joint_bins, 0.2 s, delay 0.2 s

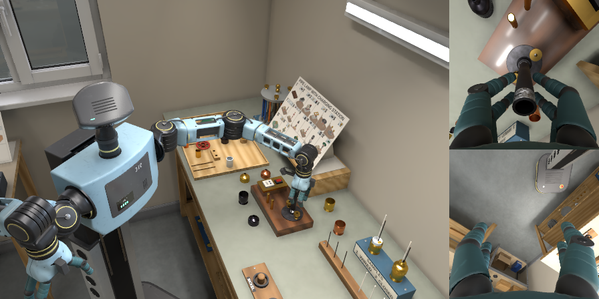R joints 37 134 -9 116 -43 102 103, 271 -389 425, 0 0 -100, 0 100 0, 112, tips 19 -66 131, 19 66 131, -19 66 131, -19 -66 131. L joints 84 59 -90 64 -91 84 95, 539 456 125, 0 0 -100, 1 100 0, 25, tips 19 21 131, 19 -21 131, -19 -20 131, -19 20 131. Torso joints 767. Base. Camera 835 -630 1175, -41 69 -59, 86 51 0

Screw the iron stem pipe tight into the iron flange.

128 128 128 128 128 128 128 255 128 128 128 128 128 128 128 128 128 128 128 128 126 132 131 131 127 128 200 57 128 128 128 128 128 128 128 128 128 128 128 128 128 128 128 128
